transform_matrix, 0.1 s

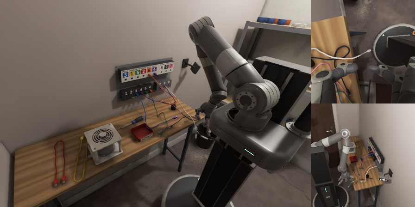R -150 -305 866, 4 -21 -98, 15 97 -20, 26, tips 0 -26 158, 30 125 157, 0 24 160, -30 125 157. Base. Camera 655 163 1562, -52 -66 -55, -81 58 7
matrix: -0.988 0.148 0.039 -0.150 0.137 0.969 -0.207 -0.305 -0.068 -0.200 -0.977 0.866; gripper: 0.026; thumb: 0.000 -0.026 0.158; index: 0.030 0.125 0.157; middle: 0.000 0.024 0.160; ring: -0.030 0.125 0.157
base: 0.000 0.000 0.000

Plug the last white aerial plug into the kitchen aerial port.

matrix: -0.923 0.378 0.067 -0.151 0.351 0.902 -0.250 -0.302 -0.155 -0.208 -0.966 0.861; thumb: 0.000 -0.025 0.158; index: 0.030 0.125 0.156; middle: 0.000 0.023 0.161
